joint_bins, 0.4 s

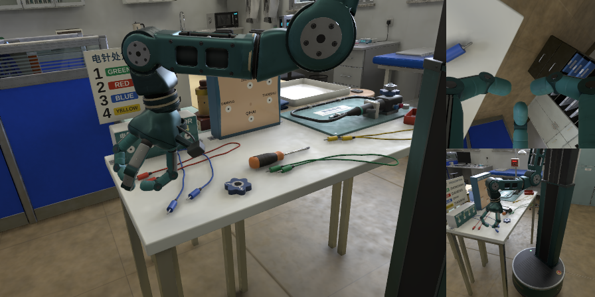R joints 6 4 92 -4 -102 -39, 458 1 74, 47 30 -83, 71 43 55, 27, tips 0 -22 137, 19 11 137, -19 11 137. Torso joints 814. Base. Camera 231 481 348, 11 -92 -39, -99 -8 -7

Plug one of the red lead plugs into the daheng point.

182 145 103 124 141 73 47 128 128 128 128 128 128 128 128 128 128 128 128 128
